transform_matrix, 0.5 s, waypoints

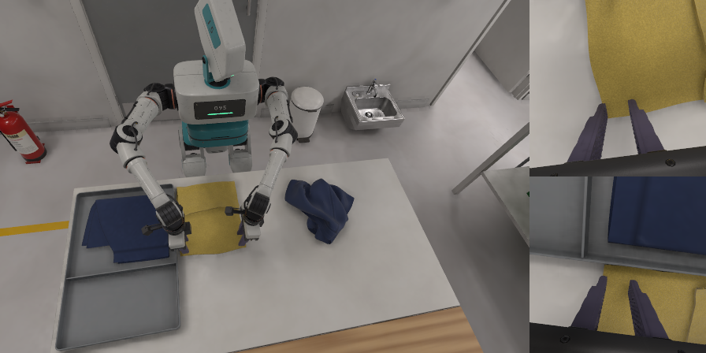R 609 -193 42, 0 9 -100, -100 4 0, 34. L 614 17 42, 0 -17 -99, -100 4 0, 34. Base. Camera 1085 -119 1194, -53 20 -83, 21 97 11
right matrix: -0.036 -0.999 0.000 0.609 -0.995 0.036 0.088 -0.193 -0.088 0.003 -0.996 0.042; gripper: 0.034
left matrix: -0.039 -0.999 -0.004 0.614 -0.984 0.039 -0.171 0.017 0.171 -0.003 -0.985 0.042; gripper: 0.034
base: 0.000 0.000 0.000

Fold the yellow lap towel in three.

right matrix: -0.036 -0.999 0.000 0.610 -0.996 0.036 0.087 -0.195 -0.087 0.003 -0.996 0.018
left matrix: -0.040 -0.999 -0.005 0.617 -0.984 0.040 -0.171 0.016 0.172 -0.002 -0.985 0.018
